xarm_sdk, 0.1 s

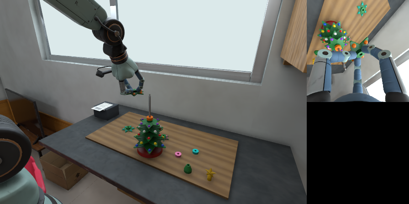R 417 29 284, 48 12 -87, 84 23 50, 18, tips 0 -12 132, 18 8 147, -17 9 147. Base. Camera -35 -435 482, 73 58 -36, 62 -78 0
arm.set_servo_cartesian([417.1, 29.1, 284.2, 150.2, 0.4, 104.8])
arm.set_gripper_position(108)
arm.move_thumb(0.0, -11.9, 132.4)
arm.move_index(18.5, 7.6, 147.3)
arm.move_middle(-17.2, 8.7, 147.3)
base.move(0.0, 0.0, 0.0)

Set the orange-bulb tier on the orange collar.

arm.set_servo_cartesian([420.9, 10.3, 299.3, 150.3, 0.4, 113.1])
arm.set_gripper_position(22)
arm.move_thumb(0.0, -12.0, 132.4)
arm.move_index(13.4, 6.6, 145.7)
arm.move_middle(-12.1, 7.9, 145.6)
base.move(-0.2, 0.1, 0.0)
